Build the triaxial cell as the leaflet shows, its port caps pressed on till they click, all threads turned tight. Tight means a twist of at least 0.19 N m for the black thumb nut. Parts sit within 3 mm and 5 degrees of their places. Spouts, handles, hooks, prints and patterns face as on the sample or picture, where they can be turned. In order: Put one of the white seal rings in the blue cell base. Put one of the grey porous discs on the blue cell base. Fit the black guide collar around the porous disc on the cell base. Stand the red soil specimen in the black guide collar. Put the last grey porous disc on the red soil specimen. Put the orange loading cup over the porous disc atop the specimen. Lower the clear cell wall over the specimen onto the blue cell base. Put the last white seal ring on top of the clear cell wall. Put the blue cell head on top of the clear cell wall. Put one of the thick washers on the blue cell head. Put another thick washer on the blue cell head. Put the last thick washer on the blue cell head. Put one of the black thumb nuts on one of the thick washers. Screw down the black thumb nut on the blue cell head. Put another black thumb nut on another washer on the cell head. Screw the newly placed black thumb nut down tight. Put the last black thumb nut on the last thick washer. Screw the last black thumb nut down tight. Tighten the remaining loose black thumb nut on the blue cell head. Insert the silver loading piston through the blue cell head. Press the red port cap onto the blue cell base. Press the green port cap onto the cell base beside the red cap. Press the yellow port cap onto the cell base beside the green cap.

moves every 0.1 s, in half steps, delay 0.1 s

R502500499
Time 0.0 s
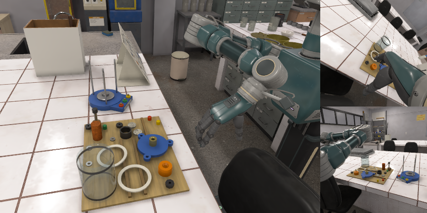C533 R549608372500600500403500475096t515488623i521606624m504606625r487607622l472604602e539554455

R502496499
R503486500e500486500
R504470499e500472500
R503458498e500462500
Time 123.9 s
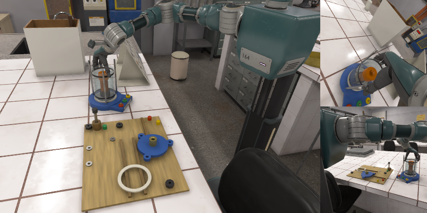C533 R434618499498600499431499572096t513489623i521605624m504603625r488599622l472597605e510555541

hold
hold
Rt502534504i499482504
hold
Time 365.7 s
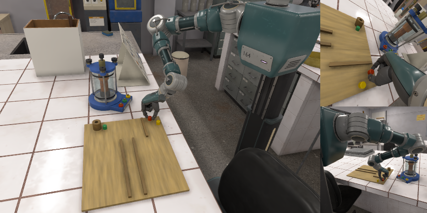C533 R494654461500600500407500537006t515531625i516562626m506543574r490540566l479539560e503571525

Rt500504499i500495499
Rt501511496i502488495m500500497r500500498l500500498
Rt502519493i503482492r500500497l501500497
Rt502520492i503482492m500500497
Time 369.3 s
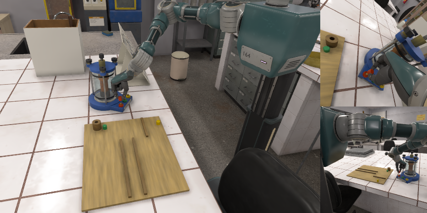C533 R457642482500600500403500522004t516533624i517560626m506545563r490543556l478542551e513556544

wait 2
R503502498
R504506499
R504508499501500502500
R503508500
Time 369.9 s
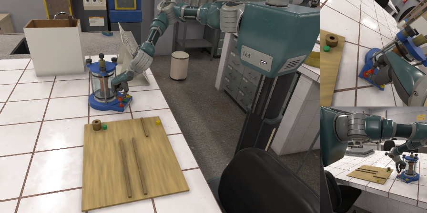C533 R457643482500600501403500522004t516533624i517560626m506545563r490543556l478542551e513556544

R503508500501500502500
R504510499
R504510499501500502500
R503508500
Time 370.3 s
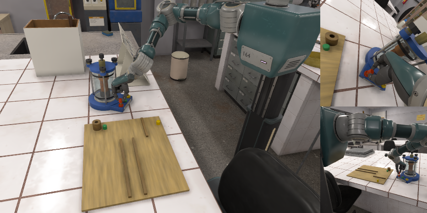C533 R458645482499600501403499522004t516533624i517560626m506545563r490543556l478542551e513557543

R503508500
R503508500
R503510500
R503510500
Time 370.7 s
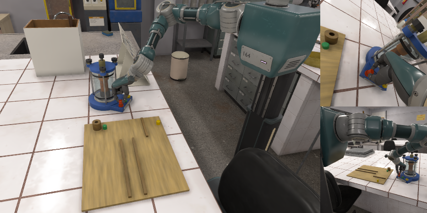C533 R458647482498600502403498522004t516533624i517560626m506545563r490543556l478542551e512558543

R503508498
R503508498
R502508499
R502498499
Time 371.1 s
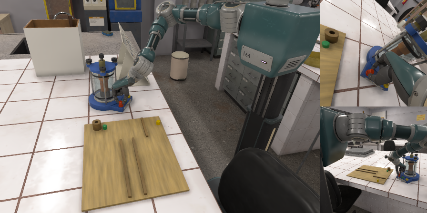C533 R458649482498600502403498522004t516533624i517560626m506545563r490543556l478542551e512558542

hold
hold
hold
hold
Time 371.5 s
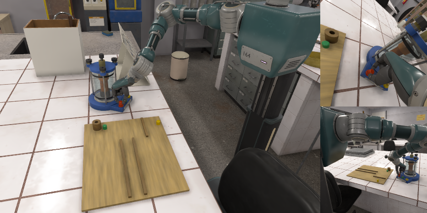C533 R458649482499600502403498522004t516533624i517559626m506545563r490543556l478542551e512558542

hold
R503504500
R503508500t505530487i505471486r500500501
R503510500t506540478i507462476
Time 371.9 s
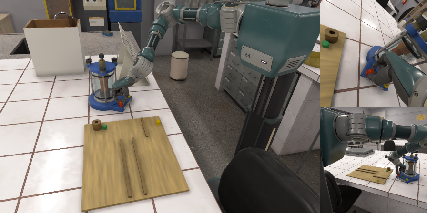C533 R458649482498600501403498522004t516533624i517559625m506545563r490543556l478542551e512559542

R503512500i508461476
R503514500t506541477i509461476r500500499
R503518500
R503520500
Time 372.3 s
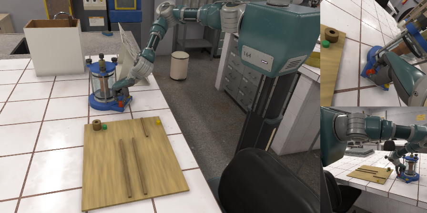C533 R458650482498600501403498522002t516534624i516559625m506545563r490543556l478542551e512559542

R503522500t505540477i509460475
hold
hold
R503514500
R503508500
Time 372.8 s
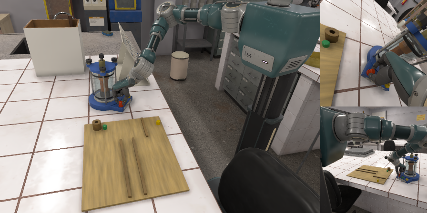C533 R458650482497600501403497523002t516535623i516559625m506545563r490543556l478542551e511559542

R502502499
R502498499
R502496499
hold
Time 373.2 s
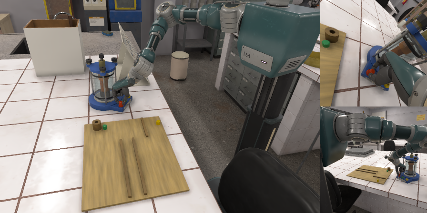C533 R458650482498600502403498522002t516534623i516559625m506545563r490543556l478542551e512559542

hold
R502496499
R502494499
hold
hold
R504498499
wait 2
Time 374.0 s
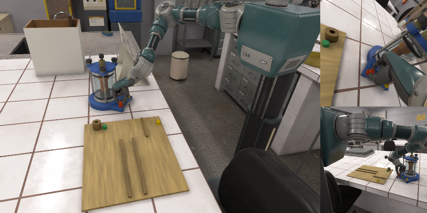C533 R458650482498600502403498522002t516534623i516559625m506545563r490543556l478542551e512559542

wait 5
Rt503530487i506470485
Rt501509497i502491497
Rt500499500i500501500
Rt500499500i500501500
Rt500498500i499501500
Rt500498500i499501500
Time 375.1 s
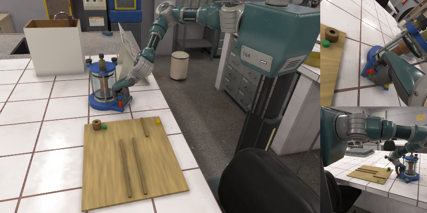C533 R458650482498600502403498522006t516532624i516562626m506545563r490543556l478542551e512559542

Rt500494500i499505500m500500502r500499502l500499501
Rt500493500i500508499m500500504r500498504l500498504
Rm500499504r500497505l501497504
Rt499497500i500503500m500499507r500499506l501499505
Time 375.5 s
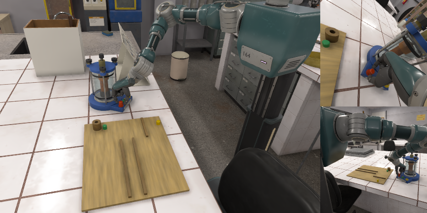C533 R458650482498600502403498522015t516526624i515568625m506544566r490541559l478540553e512559542

Rm500500506
Rm500500506r500501504l500500503
Ri500499500m500500502r500500502
Rm500500502r500500502l500500502
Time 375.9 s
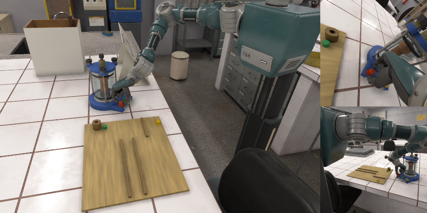C533 R458650482498600502403498522017t515524624i515570625m507544573r490541564l478539558e512559542

R502494499r500499501
R505472496r500499501
R510450493
R521444484
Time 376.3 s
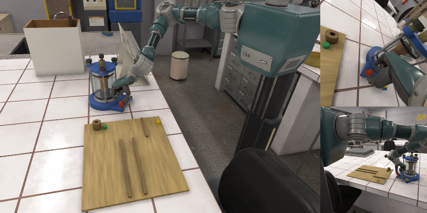C533 R458646482498600501403498522017t515524624i515569625m507544574r490540566l478539559e512558543

R526446481
R517450482502498499500
R506458485502492499500
R498474481500480500500
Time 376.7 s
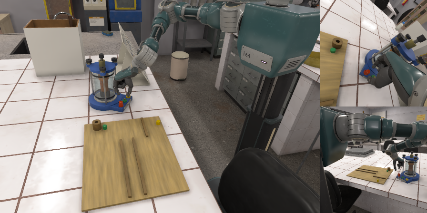C533 R462635478499600502402498521017t515524624i515569625m507544574r490540566l478539559e514556545

R494492475500470500500
R488502471500464500500
R489506468499462498500
R491506469499464498500
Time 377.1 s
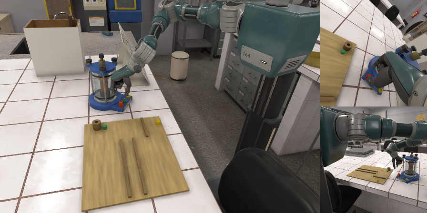C533 R459633473499600502400499498017t515524624i515569625m507544574r490540566l478539559e514555545

R491506472500464500500
R491506472500464500500
R491508472500464500500e491494492
R490506470498464501500
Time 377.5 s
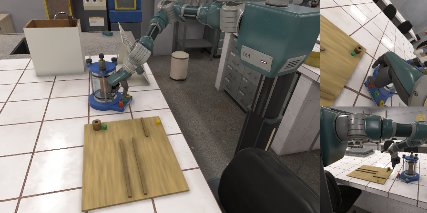C533 R457635467499600502404500471017t515524624i515569625m507544574r490540566l478539559e513555544

R491506469499464498500
R493508470499464498500
R490508470500464500500
R490506470500464500500
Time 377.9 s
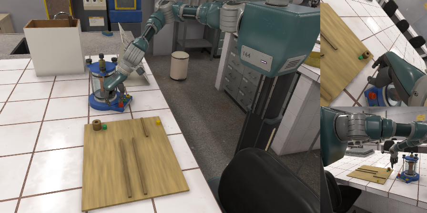C533 R454637460499600501416500446017t515524624i515569625m507544574r490540566l478539559e511555542

R490506470499464498500
R491506472499462498500
R491506472500462500500
R490506470500464500500
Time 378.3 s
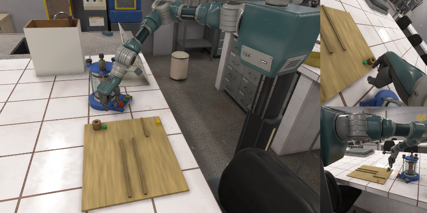C533 R451638454500600501434500425017t515524624i515569625m507544574r490540566l478539559e507554537

R493508470500464500500e477498467
R491506472500464500500
R490504470500462500500
R491510469500462500500
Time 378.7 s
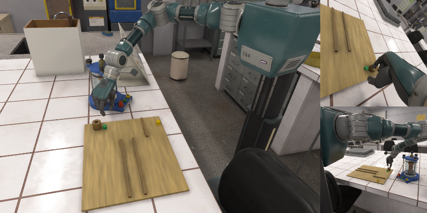C533 R448640447500600501456501410017t515524624i515569625m507544574r490540566l478539559e502554530

R493514470500464500500
R496526478498472501500
R499532486498482501500
R502520493500492500500
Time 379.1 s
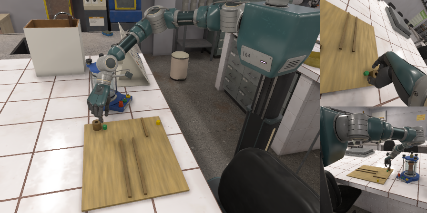C533 R446645442500600500478500402017t515524624i515569625m507544574r490540566l478539559e499561522

hold
hold
hold
hold
R502516499
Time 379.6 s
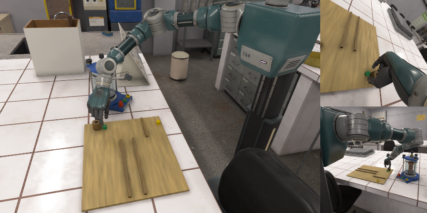C533 R446647442500600500480500402017t515524624i515569625m507544574r490540566l478539559e498563521

R502532499
R503536498
R504528499
R503514500
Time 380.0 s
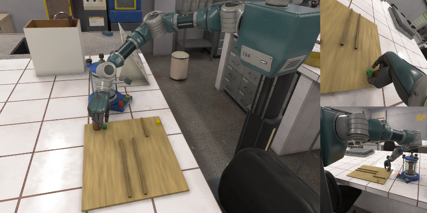C533 R446652441501600500480500402017t515524624i515569625m507544574r490540566l478539559e498566519

hold
R504498499
Rt500501501i500497500
Rt500504501i500495500
Rt500504500i500495500
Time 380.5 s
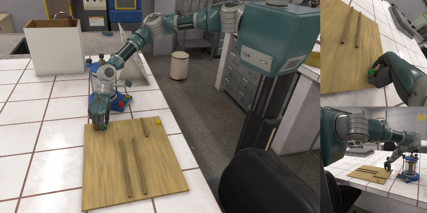C533 R446654441500600500480500402017t515524624i515569625m507544574r490540566l478539559e498568518

Rt500506500i500495500
Rt500505500i500495500
Rt500504500i500495500
Rt500505500i501494500
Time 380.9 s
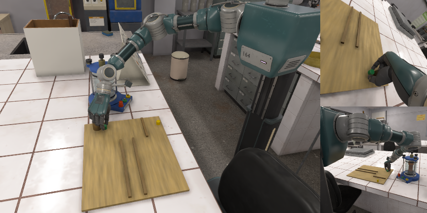C533 R446654441500600500480500402008t515530625i515563626m507544574r490540566l478539559e498568518

Rt500504499i501496499
Rt501512496i502489496m500500498r500501498l501500499
Rt502519493i503483493m500500497r500500497l501500497
Rt502520492i503481492m500500497
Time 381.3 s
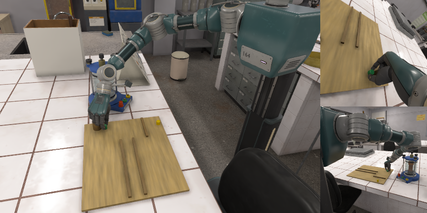C533 R446654441500600500480500402005t515532625i516560626m507544574r490540565l478539559e498568518

Rt502520493i503481492m500500497r500500497
Rm500500497r500500497l501500498
Rm500500497l501501498
Rm500500497r500500497l500501498
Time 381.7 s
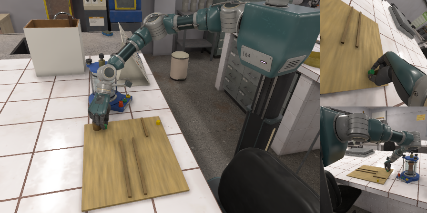C533 R446654442500600500480500402004t515532624i516559625m507544570r490540562l479539556e498568518

R503494500e499496498
R505476504500506500500m500500497r500501497l500500498e500478510
R507458510500516500500
R512462519500526500500m500500497l500501498
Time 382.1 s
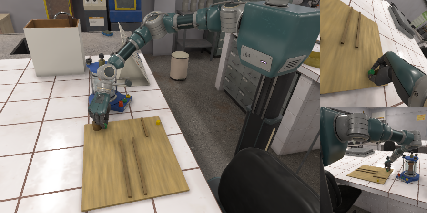C533 R446652442500600500479500402004t515532624i516559625m507544567r490540559l479540554e498565519

R515474526500534500500r499501498
R515482526500538500500
R515486526500538500500m500501499r499501499l500501499
R515490526500538500500
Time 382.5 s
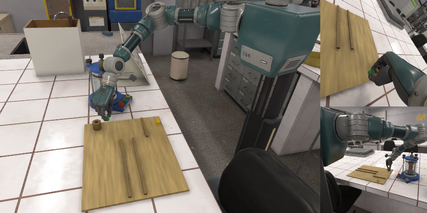C533 R448646447500600500457500410004t515532624i516559625m507544564r490541556l478541552e500557527

R515490526500538500500
R516488525500538500500
R515488526500538500500
R513490528501538502500
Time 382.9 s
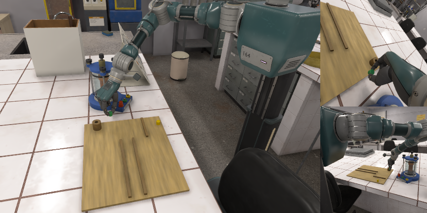C533 R451644453501600500433500425005t515532624i516559625m507545563r490542556l478542551e504554533

R512490526501538502500
R512488526500538500500
R512488526500538500500
R515490526500536500500
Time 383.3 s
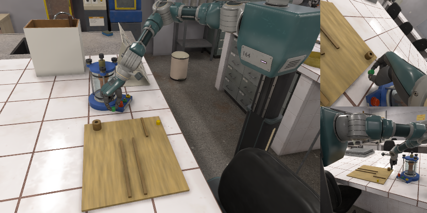C533 R453642459500600500415500447005t515532624i516559625m507545563r490542556l478542551e508555539

R515490526500536500500e508494511
R515490526500538500500
R512488526502538499500
R513490528502536499500
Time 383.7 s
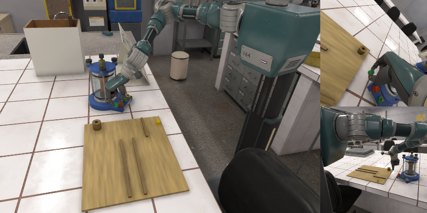C533 R456640465500600499404500473005t515532624i516559625m507545563r490542556l478542551e510555541

R515488526500536500500
R515490526500538500500
R515490526501538502500
R512488526501536502500
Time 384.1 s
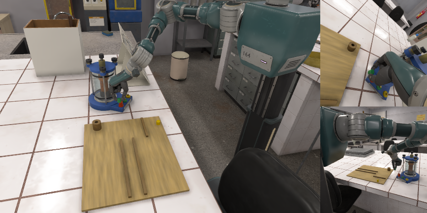C533 R458638471501600499400501501005t515532624i516559625m507545563r490542556l478542551e512555543

R512488526502536499500
R515490526502536499500
R515490526500536500500
R513490528500538500500
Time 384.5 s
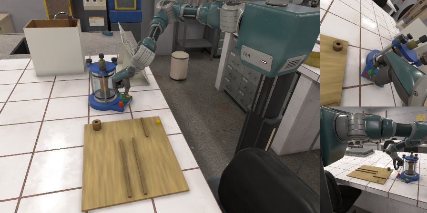C533 R461636477500600500404500528005t515532624i516559625m507545563r490542556l478542551e512555543

R513490528502538499500
R514490525500536500500
R514488525500536500500e498496497
R515488526502536499500e498490501
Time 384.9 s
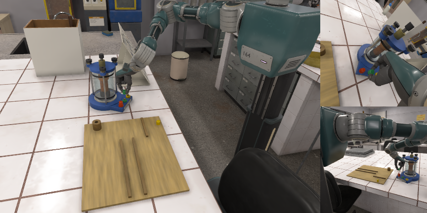C533 R463634483500600499416501554005t515532624i516559625m507545563r490542556l478542551e512555543

R515490526500536500500
R512496526501536502500
R510506523503532500500
R498528517502518499500
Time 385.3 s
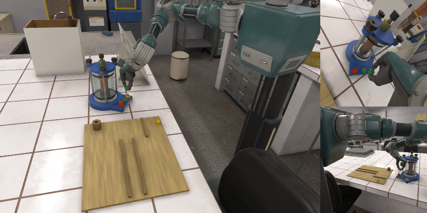C533 R465632489500600499434501575005t515532624i516559625m507545563r490542556l478542551e512554543

R483548510500506500500
R478544507
R481530504
R491514502
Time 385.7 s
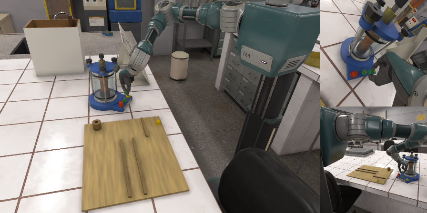C533 R462640492500600499441501580005t515532624i516559625m507545563r490542556l478542551e510557541

R500504500
hold
hold
hold
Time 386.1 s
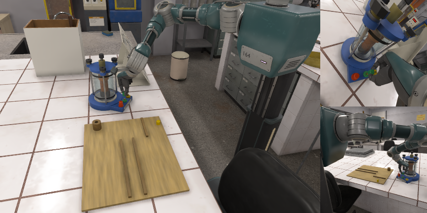C533 R461642493500600499440501580005t515532624i516559625m507545563r490542556l478542551e510558540

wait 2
R503500500
R503504500499500498500
R503508500498500497500
R502508499496502498500
R502508499
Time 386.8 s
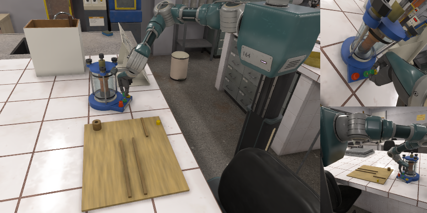C533 R461643493501600499440502580005t515532624i516559625m507545563r490542556l478542551e510558540

R502508499499500498500
R503510500
R503510500499500498500t503520493i503482493r500501500
R503508500
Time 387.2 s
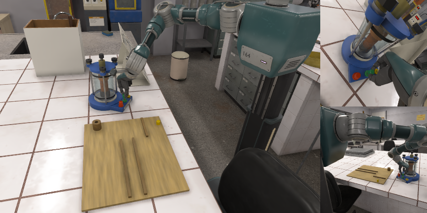C533 R461646493503600497441504581005t515532624i516559625m507545563r490542556l478542551e509558540

R503508500
R503508500
R502508499
R503508498
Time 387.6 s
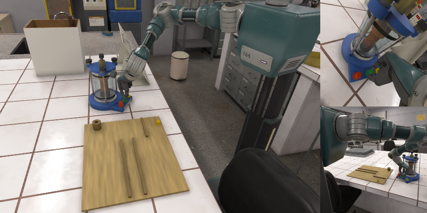C533 R461648493503600497441505581005t516532624i516559625m507545563r490543556l478542551e509559539

R503508498
R502506499
hold
hold
